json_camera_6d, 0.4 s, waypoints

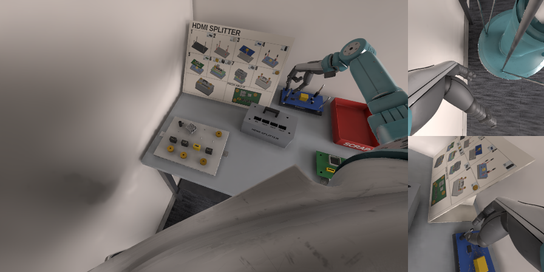R 376 -207 698, -13 58 80, -50 -74 45, 12, tips 15 28 124, 15 66 125, 7 43 74. L -203 651 574, 31 92 25, 28 16 -95, 96, tips 15 12 123, 21 -106 124, 4 -106 125. Base. Head -26 57. Camera 1430, 0 -54 -84
{"right": {"position": [0.376, -0.207, 0.698], "rotation": [-0.854, 0.345, -0.389, -0.503, -0.735, 0.454], "gripper": 0.012, "thumb": [0.015, 0.028, 0.124], "index": [0.015, 0.066, 0.125], "middle": [0.007, 0.043, 0.074]}, "left": {"position": [-0.203, 0.651, 0.574], "rotation": [0.910, -0.361, 0.205, 0.277, 0.161, -0.947], "gripper": 0.096, "thumb": [0.015, 0.012, 0.123], "index": [0.021, -0.106, 0.124], "middle": [0.004, -0.106, 0.125]}, "base": [0.000, 0.000, 0.000], "head": [-0.445, 1.001]}

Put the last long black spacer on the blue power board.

{"right": {"position": [0.312, -0.189, 0.641], "rotation": [-0.860, 0.333, -0.387, -0.493, -0.739, 0.460], "gripper": 0.012, "thumb": [0.015, 0.028, 0.124], "index": [0.015, 0.065, 0.125], "middle": [0.007, 0.044, 0.074]}, "left": {"position": [-0.203, 0.651, 0.574], "rotation": [0.910, -0.361, 0.205, 0.277, 0.161, -0.947], "gripper": 0.096, "thumb": [0.015, 0.012, 0.123], "index": [0.021, -0.106, 0.124], "middle": [0.004, -0.106, 0.125]}, "base": [0.000, 0.000, 0.000], "head": [-0.443, 1.001]}
